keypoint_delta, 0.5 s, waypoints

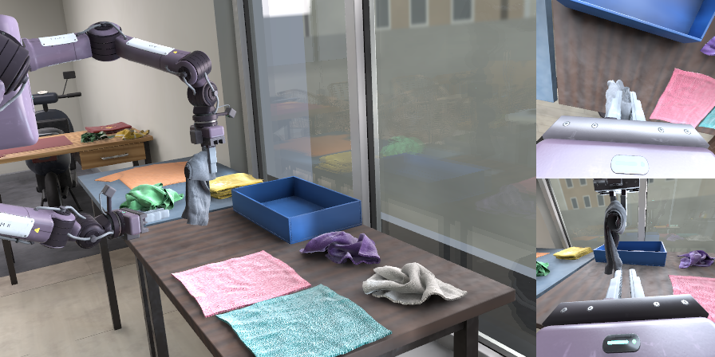R -312 413 1339, 74 7 67, 67 -4 -74, 13. L -188 332 1466, 0 100 0, 59 0 -80, 12. Base. Camera 544, -2 25 97, 100 8 0

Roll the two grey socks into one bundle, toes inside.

R504502506475506517481505523 L470556562498500505506500498 B500500500
